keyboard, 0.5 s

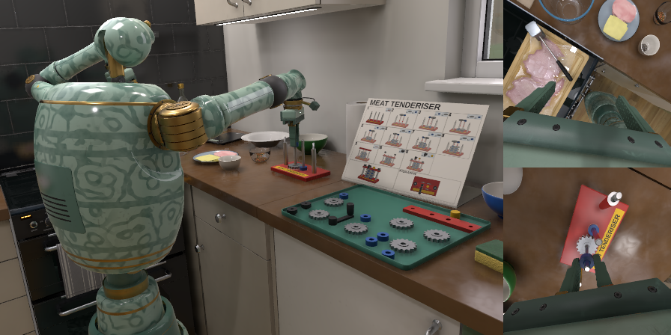R 132 334 1481, 0 100 0, -39 0 -92, 24. L -452 162 1550, 18 96 23, 78 0 -62, 110. Base. Camera 446, -2 27 96, 100 6 0

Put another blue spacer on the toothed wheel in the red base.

R> f48 x4
